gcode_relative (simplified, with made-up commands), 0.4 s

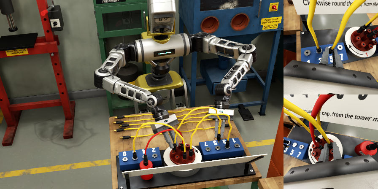R 657 -97 138, 64 24 -73, 37 -93 2, 14. L 623 124 110, 62 -28 -73, -43 -90 -2, 14. Base. Camera 1681 -372 1168, -80 12 -58, 19 98 -6

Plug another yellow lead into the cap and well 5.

T1 G91 G1 X13.7 Y6.2 Z-6.1 A1.4 B-0.7 C-1.0 S0.0
T2 G91 G1 X14.6 Y-6.2 Z-5.9 A-1.3 B-0.6 C0.7 S0.0
